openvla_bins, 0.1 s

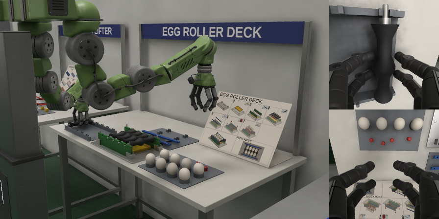R 164 -9 1454, 0 97 23, -68 -17 71, 30, tips 18 -23 146, 18 23 147, -18 23 147, -18 -23 147. L -508 79 2070, -17 89 42, -63 -42 65, 33, tips 18 25 147, 18 -25 146, -18 -25 147, -18 25 147. Base. Camera 1434, 0 -97 -23

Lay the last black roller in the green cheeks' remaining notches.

128 128 128 128 128 128 63 128 128 128 128 128 128 128 128 128 128 128 128 128 128 128 128 128 128 55 128 124 128 128 131 129 128 133 128 128 123 128 128 128 128
